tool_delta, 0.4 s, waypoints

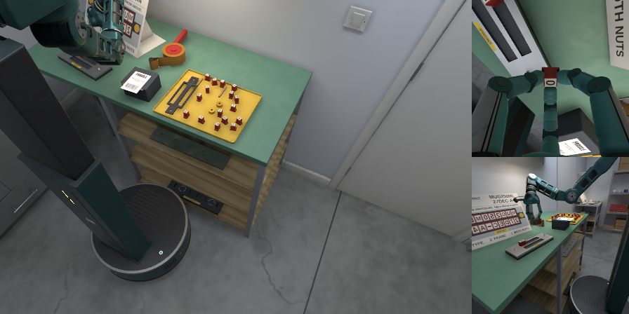R -540 822 1153, -13 99 -8, 99 13 0, 14, tips 0 -17 153, 15 9 153, -10 6 150. Base. Camera 1836, 4 82 56, 100 -5 0

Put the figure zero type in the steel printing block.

R514398528488505459486t500505497i494496498m500500500 B500500500
